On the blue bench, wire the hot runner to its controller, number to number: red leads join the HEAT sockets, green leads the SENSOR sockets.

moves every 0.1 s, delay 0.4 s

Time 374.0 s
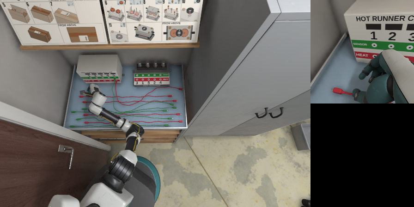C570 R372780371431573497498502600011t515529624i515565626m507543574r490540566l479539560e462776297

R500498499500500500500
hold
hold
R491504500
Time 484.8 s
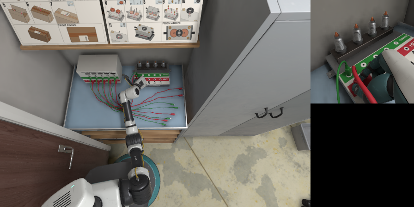C570 R462784400465577553582498558000t520537623i517558626m506545563r490543556l478541551e462769282

R498504499499500500500t499516494i502481493
R499496500500500500500t499500500i500499500
R499495500t500498500i501502500
R499494499t501497500i501504500
R501488495499500499500t500494500i500507499m500500502r500499502l500499501
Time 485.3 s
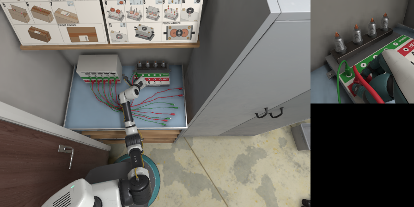C570 R462784400466577554582496557000t520537623i516558626m506545563r490543556l478541551e461769282

R504481490498499497500t498494500i499506499m500498506r500500504l501497503
R510475480494498493500t497496500i499503499m500499504r500499504l500498505
R516472470489497488500t497499500i499500500m500499507r500498506l500499503
R521473461485496485500t497501500r500498505l500500502
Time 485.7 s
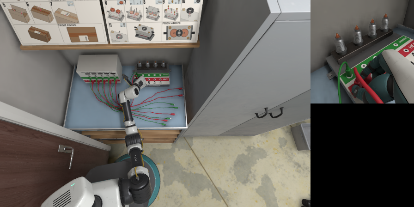C570 R462783400466577554582496557005t520533624i517561626m506545563r490543556l478541551e461769282

R523478457484495483500m500500505r500499504l501500502
R524485455483495483500
R525489453483496483500m500500502r500500502l500500502
R525493453483496483500l500500502
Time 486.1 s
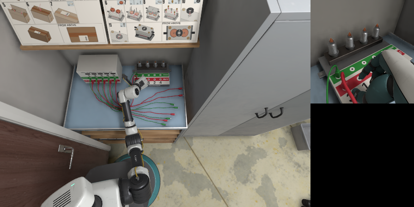C570 R467774391474586544580493560011t517528624i515566625m507543570r490541562l478539555e461769282

R525495452483495482500
R525498452482495482500l500500502
R525500452482495482500
R525503452482495482500
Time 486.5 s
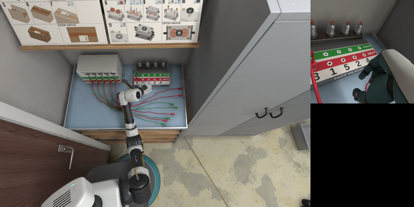C570 R478769372493597523574490567010t515529624i515565625m507543573r490540566l479539558e463771280

R525505453483495482500
R525507453483496482500
R525509453482496481500
R524512453481495481500
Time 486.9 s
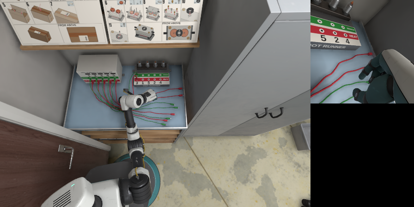C570 R489769353516599499566490574010t515529624i515565625m507543574r490540566l478539560e464775276

R523515455481495481500
R520519461482495482500
R516521468484496483500
R509517480490497489500
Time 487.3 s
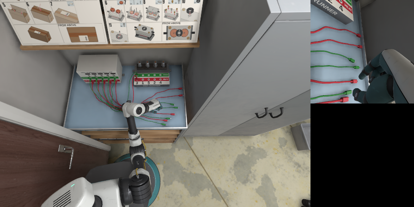C570 R500772333541589478559493581010t515529624i515565625m507543574r490540566l478539560e466782268

R503510491495499495500
R500504498
hold
hold
